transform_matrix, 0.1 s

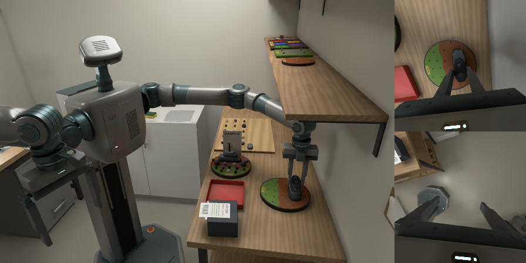R 433 -444 321, 0 0 -100, 0 -100 0, 128. L 791 293 84, 0 0 -100, 94 34 0, 40. Base. Camera 975 -660 780, -52 73 -44, 83 55 -6
right matrix: 1.000 0.000 -0.002 0.433 0.000 -1.000 0.002 -0.444 -0.002 -0.002 -1.000 0.321; gripper: 0.128
left matrix: -0.342 0.940 -0.002 0.791 0.940 0.342 -0.003 0.293 -0.002 -0.003 -1.000 0.084; gripper: 0.040
base: 0.000 0.000 0.000

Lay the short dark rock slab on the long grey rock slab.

right matrix: 1.000 0.001 -0.001 0.433 0.001 -1.000 0.001 -0.444 -0.001 -0.001 -1.000 0.321
left matrix: -0.343 0.939 0.000 0.791 0.939 0.343 -0.003 0.293 -0.003 -0.001 -1.000 0.078; gripper: 0.034
